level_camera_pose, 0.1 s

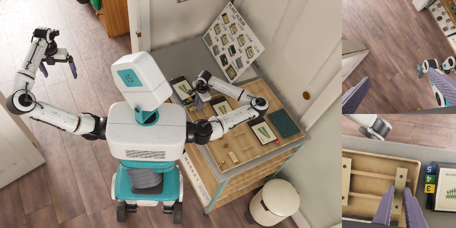R 220 1451 945, 0 100 0, -42 0 91, 21. L -481 1163 917, 0 100 0, 100 0 -2, 128. Base. Camera 1476, 4 85 52, 100 -4 0
R555863486500600500458500591021 L380791479500600500600500498128 B500500500

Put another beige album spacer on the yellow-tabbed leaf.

R555860486500600500458500591012
